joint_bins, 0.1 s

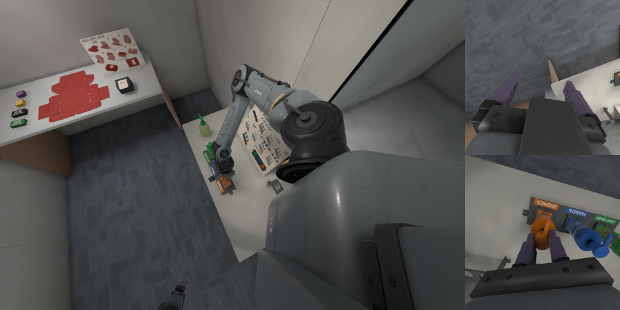R joints 54 58 -117 106 -34 -31 -115, 254 -302 187, 2 3 -100, 87 -50 0, 28. L joints -20 2 -3 122 3 -103 1, 315 235 314, 0 0 -100, 0 -100 0, 94. Torso joints 761. Base. Head -80 66. Camera 171 -58 1071, 7 -40 -91, -98 -18 0

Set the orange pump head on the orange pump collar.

127 128 128 127 130 128 127 55 128 128 128 128 128 128 128 255 128 128 128 128 128 128
